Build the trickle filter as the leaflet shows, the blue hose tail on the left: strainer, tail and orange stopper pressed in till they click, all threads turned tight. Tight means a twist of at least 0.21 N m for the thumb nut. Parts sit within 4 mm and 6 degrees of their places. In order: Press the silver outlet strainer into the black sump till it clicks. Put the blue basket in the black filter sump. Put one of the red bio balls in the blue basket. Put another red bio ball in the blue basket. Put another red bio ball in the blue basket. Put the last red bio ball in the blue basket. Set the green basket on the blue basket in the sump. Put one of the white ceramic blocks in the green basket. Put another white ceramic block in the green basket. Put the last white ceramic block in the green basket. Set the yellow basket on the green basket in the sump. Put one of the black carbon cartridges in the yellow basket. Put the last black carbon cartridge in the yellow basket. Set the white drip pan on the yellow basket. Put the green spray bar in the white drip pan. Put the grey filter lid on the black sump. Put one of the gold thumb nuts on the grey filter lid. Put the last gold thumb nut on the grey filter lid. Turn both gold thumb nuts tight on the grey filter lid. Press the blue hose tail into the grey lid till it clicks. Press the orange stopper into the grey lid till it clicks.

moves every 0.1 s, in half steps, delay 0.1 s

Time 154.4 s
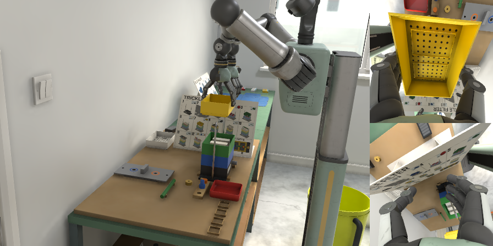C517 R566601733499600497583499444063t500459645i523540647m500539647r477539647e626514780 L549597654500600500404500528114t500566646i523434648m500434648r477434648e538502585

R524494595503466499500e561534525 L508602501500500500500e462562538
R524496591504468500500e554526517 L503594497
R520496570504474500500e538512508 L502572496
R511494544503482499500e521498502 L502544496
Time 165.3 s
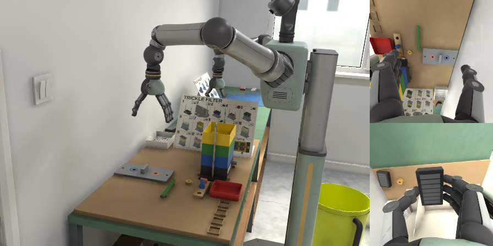C517 R555628786499600501596501471045t500468645i523531646m500530647r477530647e624541807 L478600606499600501404499529126t500575645i523428647m500428647r477428647e532516558

hold
hold
hold
hold
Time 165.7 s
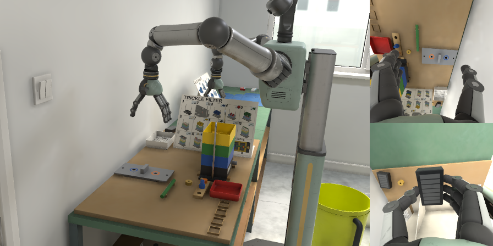C517 R554629788500600501596500471045t500468645i523531646m500530647r477530647e623541807 L476600608500600500404500529126t500575645i523428647m500428647r477428647e531516559

hold
R498484490500498500500
R493466482500494500500e486478496
R489440465500490500500e481462494
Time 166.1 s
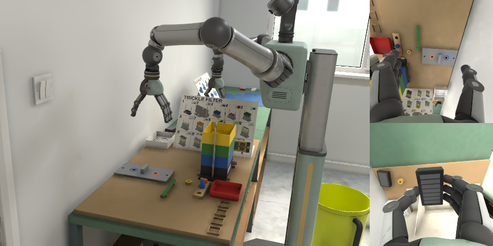C517 R554627786500600501596501472045t500468645i523531646m500530647r477530647e623541807 L476600607500600500404500529126t500575645i523428647m500428647r477428647e531516559

R487418449497488501500e477444488
R486410437497484501500e470434483
R485414430498482499500e466430479
R484430417497476501500e460418467
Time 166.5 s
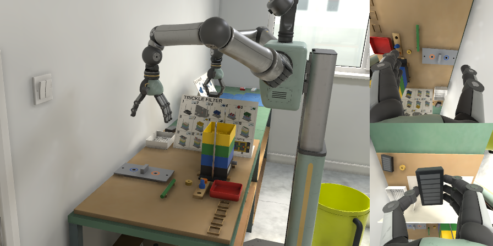C517 R551610775499600500598501482045t500468645i523531646m500530647r477530647e619530805 L477600607500600500404500529126t500575645i523428647m500428647r477428647e531516559

R484446408496472500500e458418462
R485466400496468500500e451434461
R484482392495466502500e443452464
R485492389495464502500e438466467
